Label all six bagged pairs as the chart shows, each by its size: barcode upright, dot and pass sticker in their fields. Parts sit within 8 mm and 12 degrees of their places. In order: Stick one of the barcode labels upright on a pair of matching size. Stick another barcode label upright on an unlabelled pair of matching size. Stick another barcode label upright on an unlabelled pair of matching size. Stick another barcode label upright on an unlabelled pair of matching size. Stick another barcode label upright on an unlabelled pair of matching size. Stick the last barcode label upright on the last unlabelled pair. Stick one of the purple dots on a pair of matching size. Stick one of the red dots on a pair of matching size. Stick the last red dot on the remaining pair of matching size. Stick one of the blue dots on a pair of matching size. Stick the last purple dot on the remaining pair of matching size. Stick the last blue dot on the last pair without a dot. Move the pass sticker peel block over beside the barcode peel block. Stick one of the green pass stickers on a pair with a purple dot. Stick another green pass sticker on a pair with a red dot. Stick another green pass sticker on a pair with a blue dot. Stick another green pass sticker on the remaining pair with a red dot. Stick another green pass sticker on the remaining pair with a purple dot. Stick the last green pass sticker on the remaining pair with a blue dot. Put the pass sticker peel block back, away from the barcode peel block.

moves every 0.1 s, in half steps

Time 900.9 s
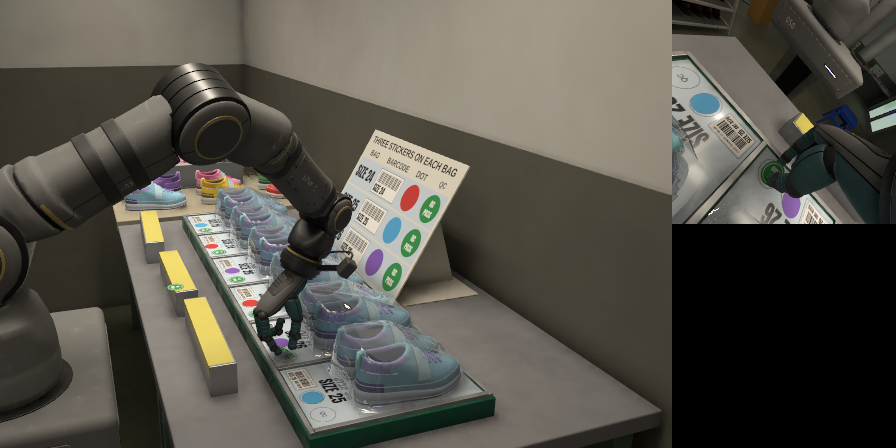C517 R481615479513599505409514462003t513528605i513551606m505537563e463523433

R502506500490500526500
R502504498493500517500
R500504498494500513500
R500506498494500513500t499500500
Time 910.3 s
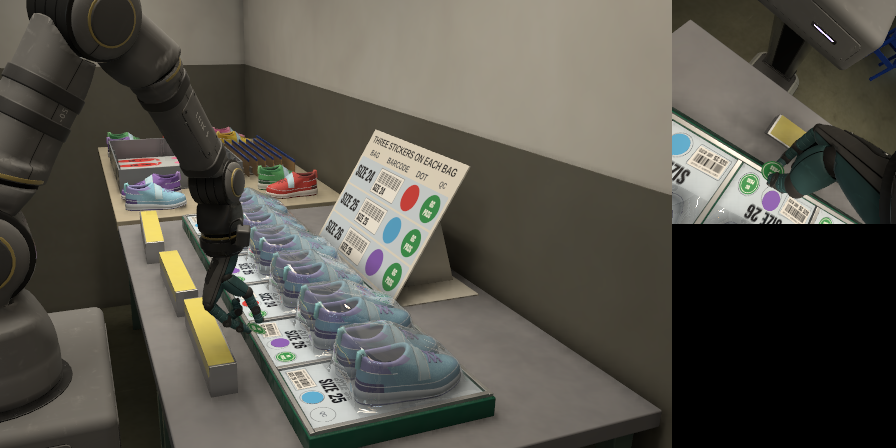C517 R471604474563577509424564489002t513528604i513550606m505537563e436495427

R596508377496498525500
R592510382496498525500
R586514391496498523500
R574516407497500521500
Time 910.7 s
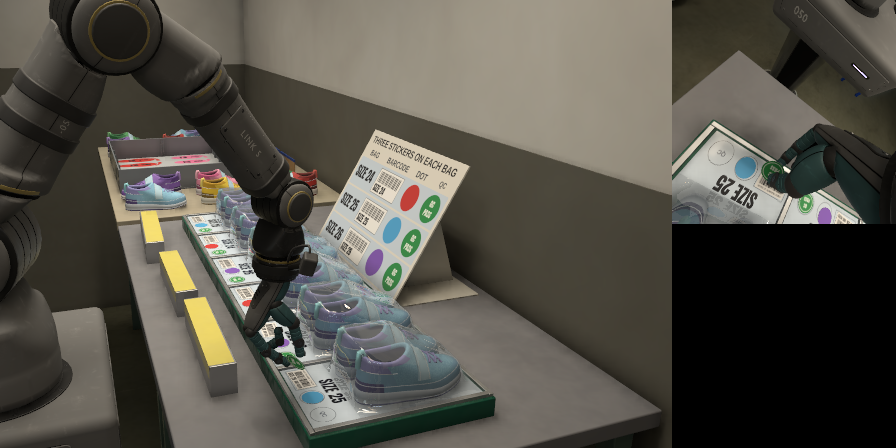C517 R486607453550586508415551487002t513528604i513550606m505537563e445498417

R562518423497500517500
R545520442496500515500
R530522461498500511500
R517516479499500506500
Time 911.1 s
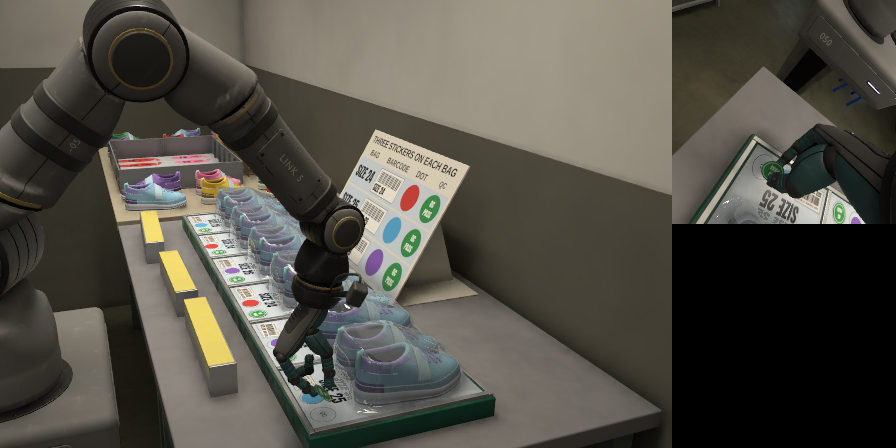C517 R495610441541591506410542487002t513528604i513550606m505537563e452503413

hold
hold
hold
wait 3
R498498500
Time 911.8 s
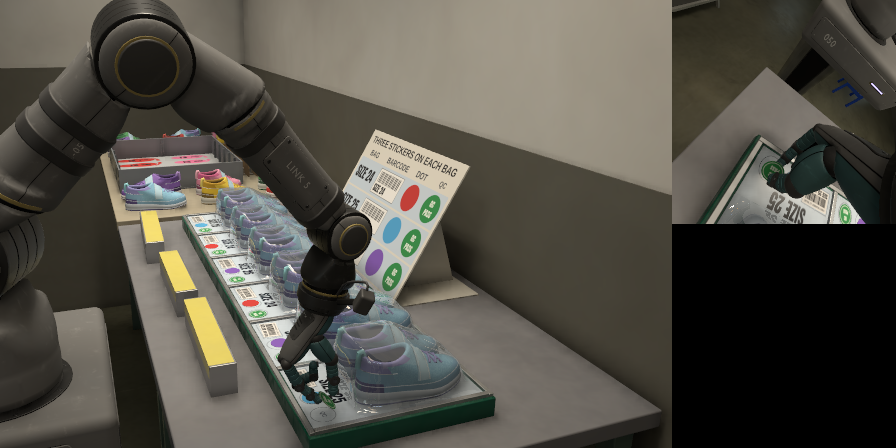C517 R496611440541591506410541486002t513528604i513550606m505537563e453504412

hold
hold
R500500500
hold
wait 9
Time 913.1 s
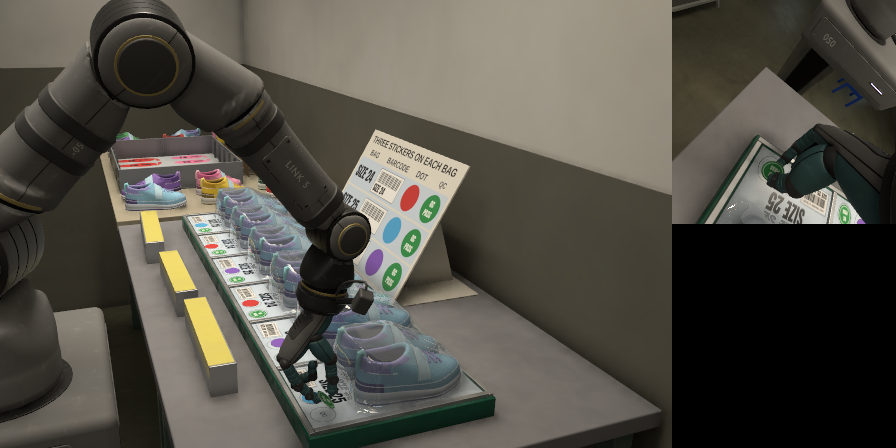C517 R496611441541591506410541486002t513528604i513550606m505537563e453504412

hold
hold
hold
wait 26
R500510500496500515500e520520509
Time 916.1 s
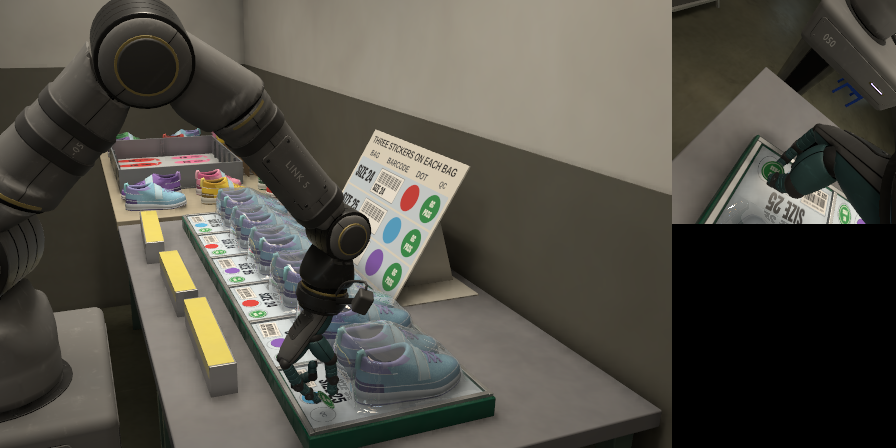C517 R496611441540591506410541486002t513528604i513550606m505537563e453504412

R502522502495500531500e540544512
R504524501493500542500
R504520501493500544500
R504512499495500541500
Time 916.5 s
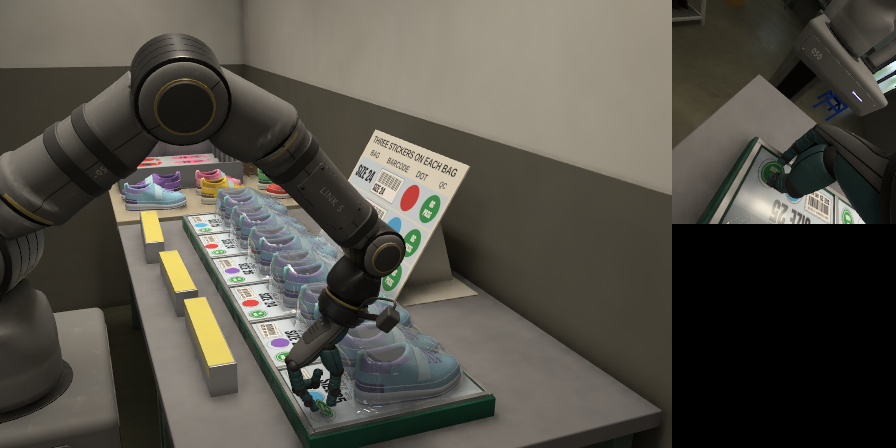C517 R495615441517599502403517485002t513528604i513550606m505537563e461513415

R504510499496500535500
R504506499498500523500
hold
hold
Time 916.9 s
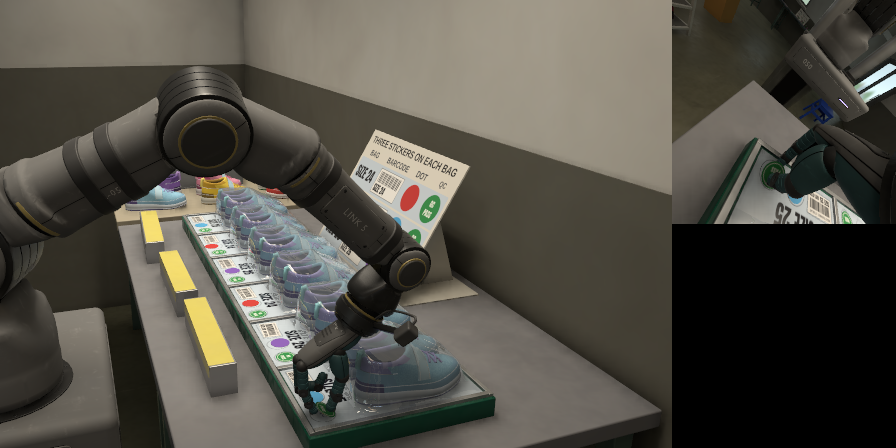C517 R495616441504600501401504485003t513528604i513550606m505537563e466520416

hold
R500500500499500504500
R500502500497500509500
R500504500498500512500
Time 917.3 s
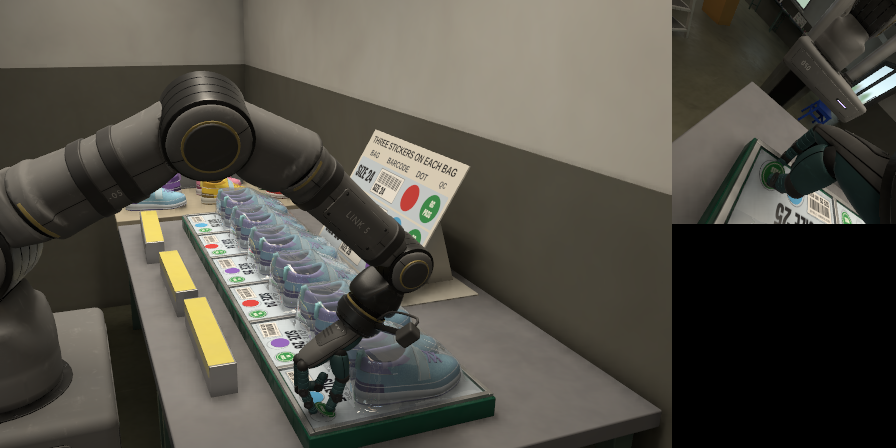C517 R495616441501600500401501485003t513528605i513550606m505537563e467522416

R500504500498500514500
hold
Rt500501500
hold
hold
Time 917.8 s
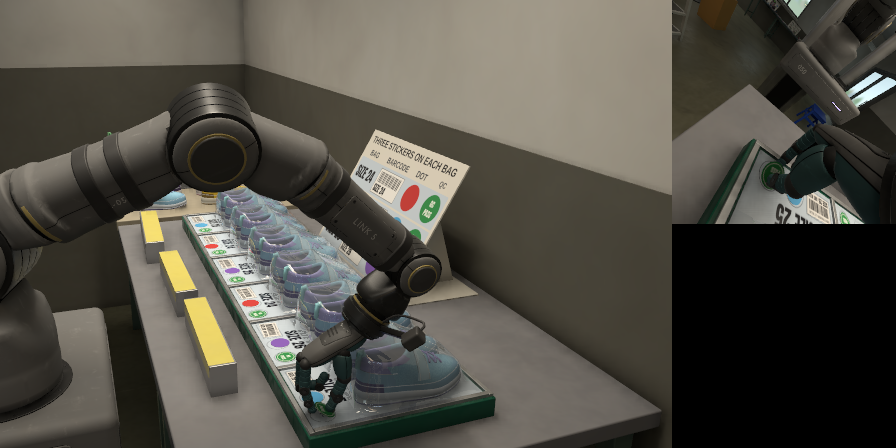C517 R495616441496600499401496485003t513528605i513551606m505537563e468525417

Rt499500500i499510500
Ri499508500
Ri499508499
Ri499509500
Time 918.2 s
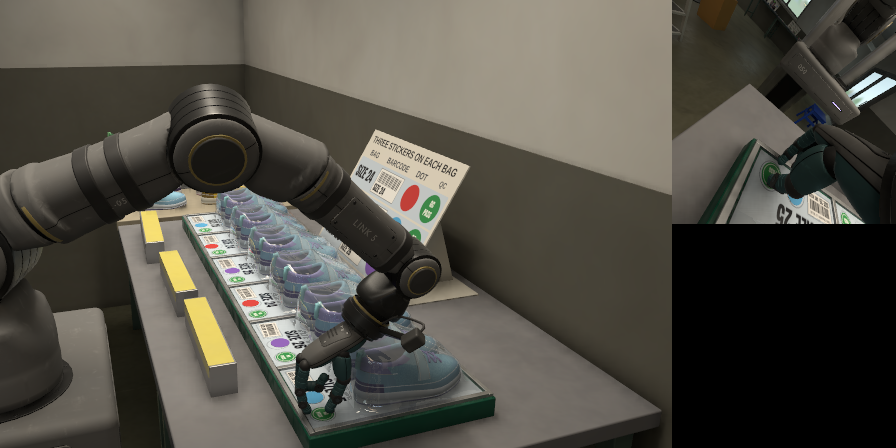C517 R495617441496600499401495485007t512528605i512557606m505537563e468525417

Ri498512500
Rt500499500i498514501
R498502498t501499500
Ri498512501
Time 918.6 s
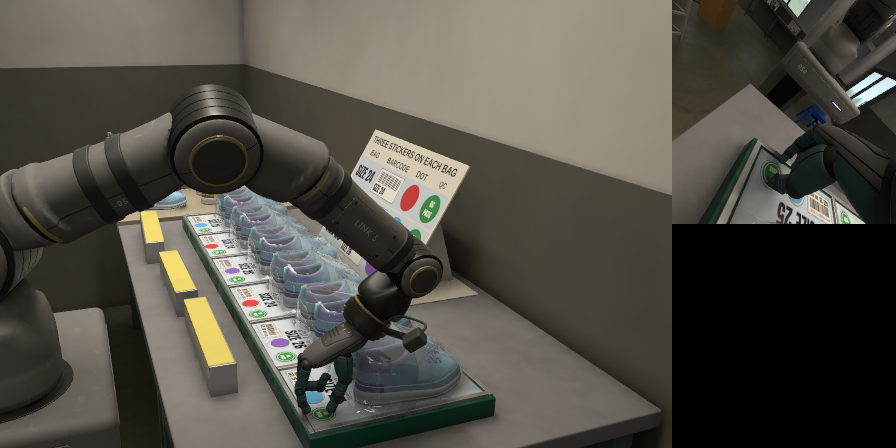C517 R496617441496600499401496485008t512528604i512560606m505537563e468525417

Ri499511501
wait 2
R494500499498500511500i498512500
R489498498497500519500i498513500
R488500498i498514500
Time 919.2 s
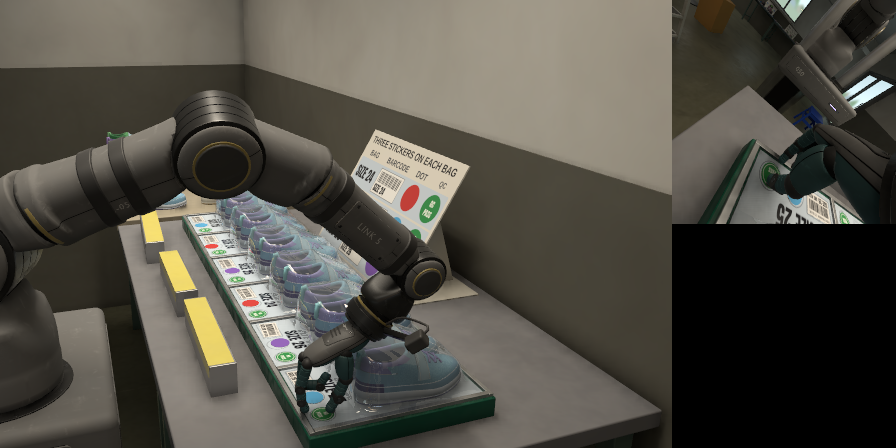C517 R495616441490599498402490485011t513528604i511566606m505536563e469527417

R491504497499500508500t499500500i500502500
R496506499i502492500
R498504498i502490500
R498492500501500496500
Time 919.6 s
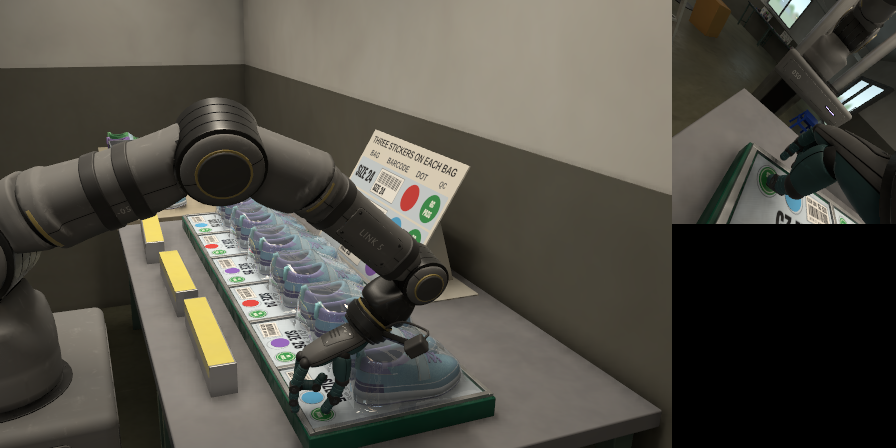C517 R494616441487599498402487485011t513527604i512565606m505536563e470528417

R498480498502500489500
R498478498i501499500
Ri503500499
R500496500i504501499
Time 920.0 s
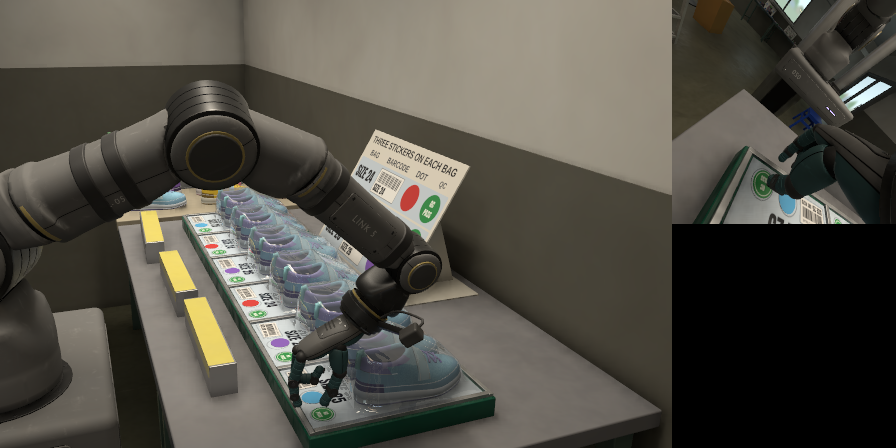C517 R493614441492600499401492485009t512527604i514562606m505536563e468524416

hold
Ri502501500
R500496500t501490500i497498500
R498476502500496498500t500484500i496504500
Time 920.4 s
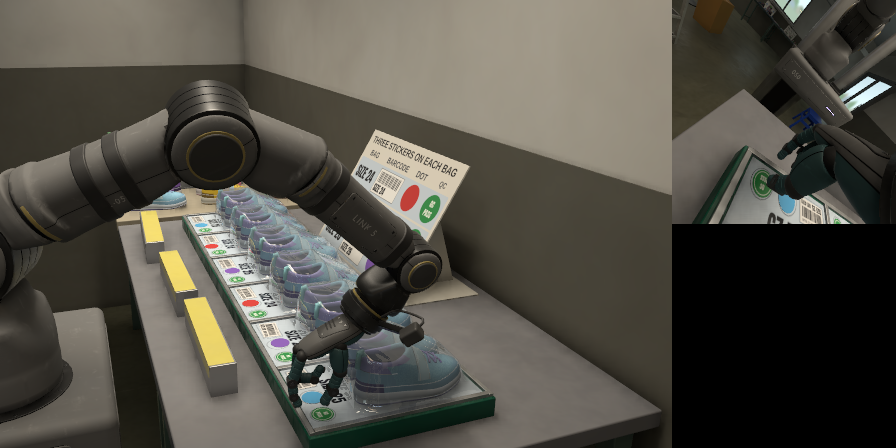C517 R493614441492600499401491485012t512526604i516563605m505536563e468524416

R495452507500494498500t501481500i497509500
R487428522500492498500t500487500
R476416540502492498500
R458412568501492496500
